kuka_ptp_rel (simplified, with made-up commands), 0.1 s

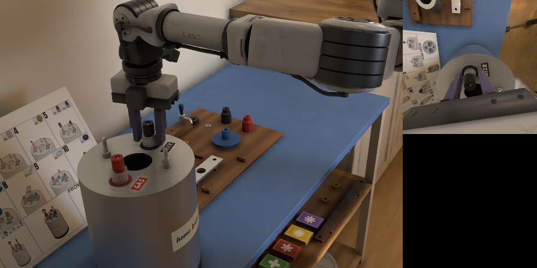R joints -85 106 89 102 75 87 -111, 660 273 280, 1 1 -100, -100 -7 -1, 36. Torso joints 631. Base. Camera 215 1001 776, 36 -78 -51, -92 -39 -5

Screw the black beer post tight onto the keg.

GRIP(0.2)
